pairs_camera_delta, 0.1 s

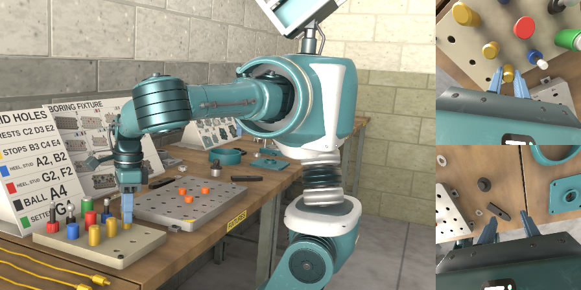R 90 -50 1607, -6 98 20, 44 -16 89, 50. L -213 165 1031, -6 98 20, -32 -20 92, 23. Base. Camera 431, 6 -98 -20

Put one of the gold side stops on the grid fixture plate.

R: position x=+0 y=+0 z=+0 | L: position x=+2 y=-23 z=+2 rotation rx=+0.0 ry=+1.2 rz=+0.3 grip=-9
